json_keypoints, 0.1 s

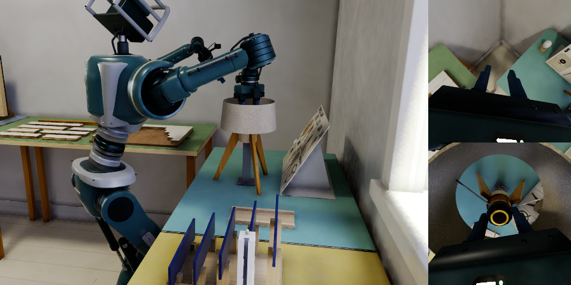R 426 -196 261, 0 0 -100, 100 4 0, 54. L 622 252 348, 63 -1 -78, -19 -97 -15, 38. Base. Camera -495 -1278 553, 56 79 -27, 82 -58 1
{"right": {"points": [426.0, -195.9, 380.7, 389.7, -197.6, 260.6, 463.2, -194.9, 260.9]}, "left": {"points": [546.2, 253.2, 441.1, 616.3, 224.4, 343.7, 627.4, 280.3, 352.2]}, "base": [0.0, 0.0, 0.000]}

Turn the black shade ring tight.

{"right": {"points": [425.2, -196.4, 380.7, 394.0, -197.4, 260.7, 456.5, -196.4, 260.7]}, "left": {"points": [546.0, 253.3, 441.7, 615.9, 224.3, 344.1, 627.0, 280.3, 352.6]}, "base": [-0.2, 0.1, 0.000]}
